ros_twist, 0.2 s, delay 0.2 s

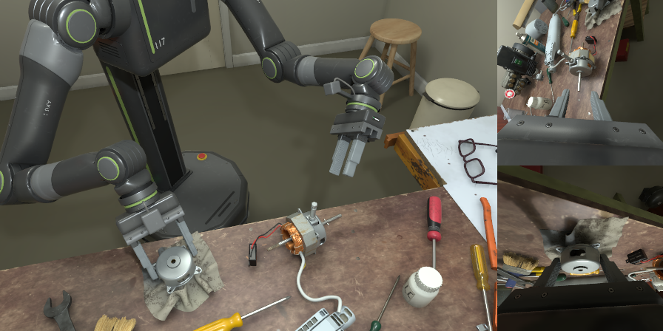R 462 -426 44, 57 -23 -79, 38 93 0, 72. L 653 -100 105, 12 -80 -58, -67 37 -65, 39. Camera 769 -574 620, -41 54 -73, 83 56 -5

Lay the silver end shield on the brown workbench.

right_twist: {linear: {x: -0.001, y: 0.000, z: -0.017}, angular: {x: 0.00, y: 0.00, z: 0.00}}
right_gripper: {position: 0.062}
left_twist: {linear: {x: 0.000, y: 0.000, z: 0.000}, angular: {x: 0.00, y: 0.00, z: 0.00}}
left_gripper: {position: 0.039}
